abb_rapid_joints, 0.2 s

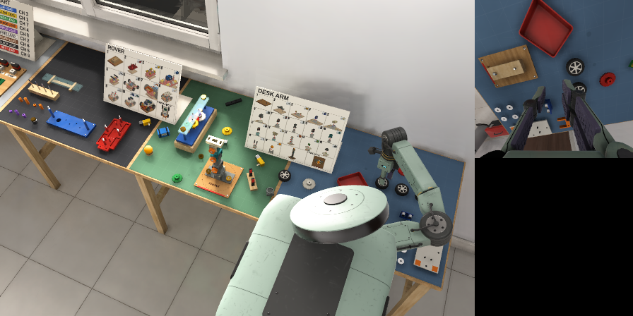R joints 71 109 -83 108 -73 95 -37, 666 -131 150, -2 -11 -99, 97 -25 0, 30. Torso joints 589. Base. Camera -431 -19 1669, 51 26 -82, 41 -91 -3
MoveAbsJ [70.6,109.3,-82.9,108.5,-73.3,95.3,-36.5], vmax, fine, tool0;
g_MoveTo 29.8;
Set_torso [588.7];
Set_base [0.0,0.0,0.0];

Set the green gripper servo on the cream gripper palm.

MoveAbsJ [71.0,109.4,-82.5,108.9,-73.2,95.2,-36.4], vmax, fine, tool0;
Set_base [18.5,3.1,0.0];
